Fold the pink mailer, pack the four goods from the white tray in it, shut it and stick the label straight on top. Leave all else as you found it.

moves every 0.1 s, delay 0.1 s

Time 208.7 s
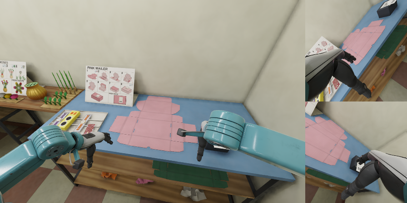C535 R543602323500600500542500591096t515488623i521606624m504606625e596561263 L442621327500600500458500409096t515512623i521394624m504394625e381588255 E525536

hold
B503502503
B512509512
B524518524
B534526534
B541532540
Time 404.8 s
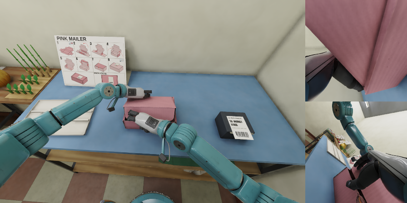C549 R479620320454577544430438536050t515514625i521579625m504578625e575611250 L480627371514571569401511509068t515494625i520411626m504412625e408583286 E500550

Li501513499m500506499
R501501502500501499500 Lt501495499i501504500m500501500
Lt500507501i501497501m500497501
Lt500512501i501495500m500496500
R499503504m499500500 L499503499501501501500t500512501i502495500m500496500
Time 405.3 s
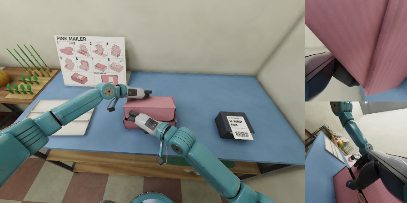C549 R479620321456577546431438539050t515514625i521579625m504578625e571613245 L481627371514571569401511509047t515480624i519418626m504416625e408583286 E500550

R498508508500501500500 L500503499503503501500t500510500i502496500m500497500
R498510508m499501500 L500503499507503501500t500507500i502496500m500498500e497502497
R499508503500501500500 L500502499512502500500t500505500m500498500
R499505498m499503501 L500502498515501500500i502498500m500501500
R499503496m499503501 L501502498517501501500t500504500i502496500m500498500
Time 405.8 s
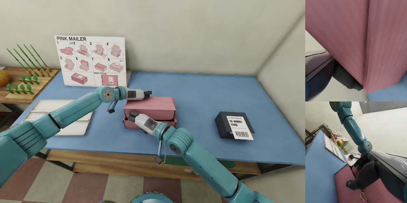C549 R479623322456577546432438540049t515514625i521579625m504577625e570613245 L481626371516562577401510513064t515492625i519414625m504412625e407584284 E500550

R500499495500498499500m499504501 L501502498518501501500t500504500i502495500
R500497494500495499500 L501504498519501500500t501504500i502495500
R500498495500495499500m500504501 L501504498515500499500
R500499497 L500504498508499500500
Rm501499500
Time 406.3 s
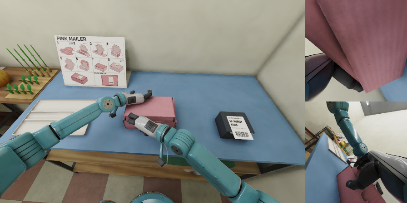C549 R479623319455578544430439536051t515514625i521579625m503581626e573612246 L481625372516539591401506515071t515497625i520410626m504411625e405589279 E500550

Li503498499
Lt501500499i503499499
R501499495t500506500i500494500m500494500 L502500501498501501500
R503495486t500512500i500489500m500489500 L502492505493501501500t501499499i502499500
R514493485500501500500t500504499i500498499m500498499 L502484502488500500500e498490509
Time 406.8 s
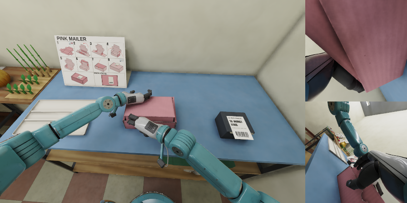C550 R479623317455578544429439536044t515517625i521576625m504577626e574612245 L481624372516542589401506515071t515497624i522410625m504410625e405589279 E500550

R521494491i500499500m500498500 L502483495489499500500t500499500e497496502
R514498497t500503500i500496500m500495500 L500491494t500500501i499501501e498500498
Rt500503500i500496500m500495500 Li498501500
R500501501t500504500i500495500m500495500
R500500500501500500500t500504499m500498499 Li499501500
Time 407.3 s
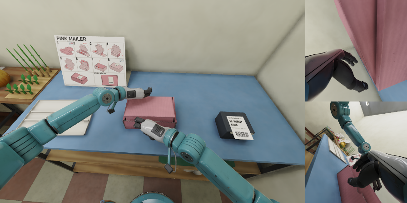C550 R485621314456578544430439537031t515523624i521569625m504569625e579612241 L481620371516552584401508514071t516496624i522410625m504410625e404586281 E500550

Rt501515497i500491498m500495498 L501500500
Rt500501500i500499500m500499500
R504500500t500503500i500497500m500498500 L500498498499500500500
R515498500t499494502i500504501m500502501 L500493493495498500500
R528496500501501501500t500497501 L500487487490497501500
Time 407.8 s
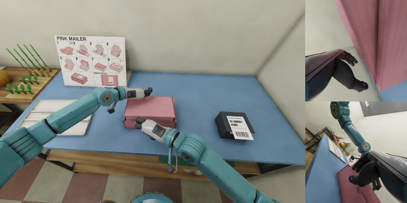C550 R486620314456577545430439536020t515530623i521564625m504565625e580611240 L481619370515553583401508513070t516496624i521411625m504410625e404586281 E500550

R541495500 L501480481486496501500
R549494500501502500500 L502478476483495501500
R552493500501502500500 L505484473481494501500
R551493503502503501500 L508491471481494501500
R549493512503508503500 L511496469481495500500
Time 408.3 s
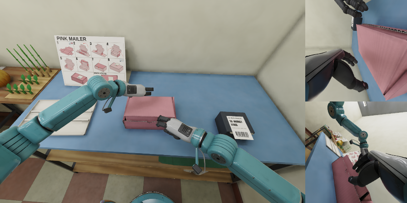C550 R510617314456576548431437537025t515527624i521567625m504567625e601601238 L482611357508575566400508502070t516496625i521411625m504410625e402585281 E500550

R547492520504513504500 L511497468481495500500
R545491524505515505500 L511498468481495501500
R544493521505516505500 L512498469482495501500
R544498509505517506500 L512499469482495500500
R544503495505517505500 L512503472483496500500
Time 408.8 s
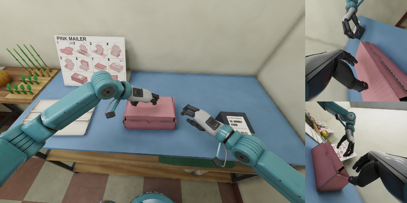C550 R535612324463568563448429546025t515527624i521567625m504567625e610594228 L488610339502593538401506490070t516496625i521411625m504410625e405585283 E500550

R544508481505517505500 L511516481490498500500
R543512474505517505500 L510525490
R542513471505517505500 L506523496
R543513471505517505500 L502517499t500499500
R543513471505517505500 L500513501
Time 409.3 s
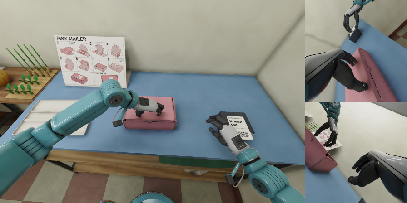C550 R559616314478558578470420552025t515527624i521567625m504567625e603592202 L493619331501597526401505486071t515497624i521411625m504410625e409589282 E500550

R543514471505517505500e481489465 L500510501500500500500t500498500
R543514471505517505500
R543513471505517506500 L497498502
R542513471505517506500 L488484509
R537512474504515505500 L478475518
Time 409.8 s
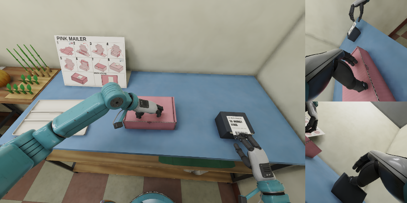C550 R583622299497549587495413549025t515527624i521567625m504567625e594586184 L492621332501597526401504486070t515496624i521411625m504410625e409590281 E500550

R521507485502509502500 L469481526
R506503495500504501500 L463491531
L461495534t500501500
L461496534
L461495533
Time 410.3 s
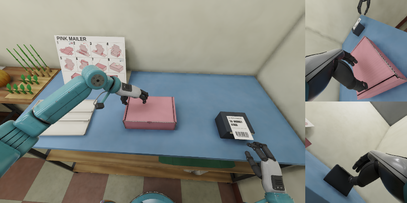C550 R591624293505547588503412547025t515527624i521567625m504567625e589585180 L474613347501597526401505486070t515496624i521411625m504410625e402582283 E500550

L465496528
L480498516
hold
hold
hold
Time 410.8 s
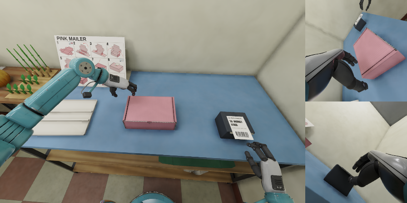C550 R591624294505547588503412547025t515527624i521567625m504567625e589586180 L462612357501597526401505486070t515496624i521411625m504410625e400578285 E500550

hold
R501502518t500505500i500496500m500496500 L500500500
R502503534t500506500i500495500m500495500
R502503532i500495500m500495500
R501501520t500505500i500495500m500495500
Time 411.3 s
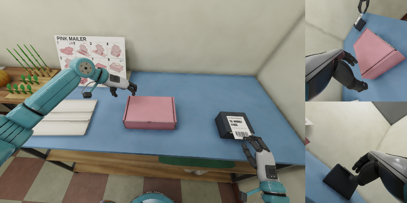C550 R592625303505547588503412547017t515531624i521563625m504563625e589590185 L462612357501597526401505486070t515496624i521411625m504410625e400578285 E500550

R501500509t500504500i500495500m500495500
Rt500504500i500495500m500495500
Rt500504500i500495500m500495500
R500500500t500504500i500494500m500495500
Rt500505500i500494500m500495500
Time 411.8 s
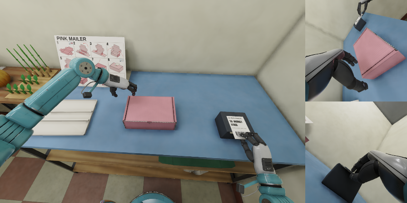C550 R592625306505547588503412547004t515537624i521556626m504556625e590593189 L462612357501597526401505486070t515496624i521411625m504410625e400578285 E500550

Rt500505500m500495500
Rt500502499i500497499m500499499
Rt501514495i499490496m500496497
Rt503525489i499484492m501492495
Rt504531484i498479489m501489494
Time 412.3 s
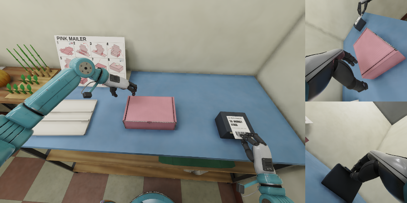C550 R592625306505547588503412547000t515539624i521553626m504554625e590593189 L462612357501597526401505486070t515496624i521411625m504410625e400578285 E500550

Rt503528486
hold
hold
Re511495502
Re521490505
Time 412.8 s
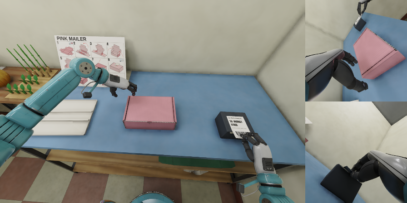C550 R592624306506546589503411546000t515542623i522552625m504553625e590594189 L462612357501597526401505486070t515496624i521411625m504410625e400578285 E500550

R500503499499500500500e525488508
Re526487510
Re527486512
Re527486514
Re527485517
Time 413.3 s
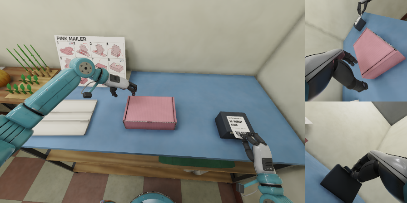C550 R592625306506546589503411546000t515542623i522552625m504553625e602587193 L462612357501597526401505486070t515496624i521411625m504410625e400578285 E500550

Re527484520
Re526484523
R500503500e524485525
Re522485526
Re519486527
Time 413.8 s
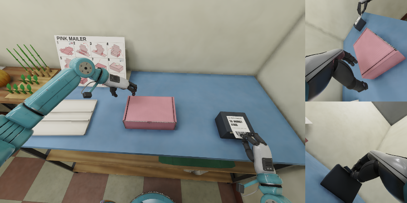C550 R592624307506546589503411546000t515542623i522552625m504553625e616579204 L462612357501597526401505486070t515496624i521411625m504410625e400578285 E500550

Re516487527
Re514488526
Re512489525
Re509491524
Re507492522
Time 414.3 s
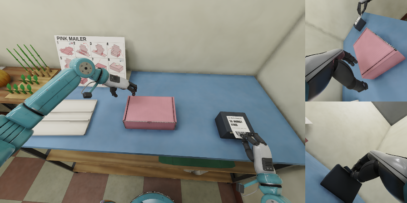C550 R592625307506546589503411546000t515542623i522552625m504553625e624573218 L462612357501597526401505486070t515496624i521411625m504410625e400578285 E500550

Re506493520 Lt500499500m500501500
R500501499 Lt500494500i500506500m500506500
R500497499 Lt500488500i500512500m500512500
R500491499t505526487i498479489m501489494 Lt500488500i500512500m500512500
R500484498 Lt500489500i500512500m500512500
